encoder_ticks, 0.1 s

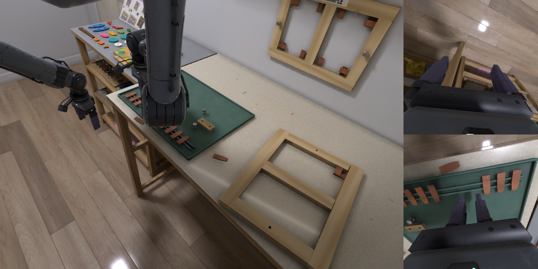R joints -11 6 -47 107 -37 -96 95, 200 26 868, 0 0 -100, 19 98 0, 24. L joints -47 -7 10 97 -4 -49 -9, 61 269 694, 0 0 -100, 0 100 0, 94. Torso joints 570. Base. Camera -306 -559 1395, 61 38 -69, 58 -81 6
1927,2116,1514,3260,1623,951,3129,24,1511,1970,2161,3151,2002,1487,1949,94,570,0,0,2048

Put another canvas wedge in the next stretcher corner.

1961,2096,1426,3221,1655,953,3189,24,1511,1970,2162,3151,2001,1487,1950,94,570,0,0,2048
